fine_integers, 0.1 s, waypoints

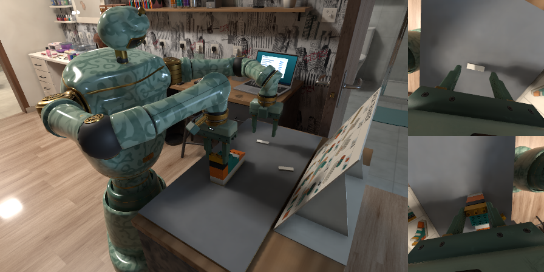R 519 -25 114, 0 1 -100, -100 -5 0, 47. L 541 270 61, 0 0 -100, 99 13 0, 66. Base. Camera 856 -522 544, -52 68 -51, 81 59 -5
51948,-2483,11403,-22679,21612,75,4686,54116,26991,6137,-20726,-23559,45,6564,0,0,0

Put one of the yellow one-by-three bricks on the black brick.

52273,-2660,11297,-22652,21691,123,3685,54145,26999,6174,-20873,-23372,88,6564,-41,-12,2
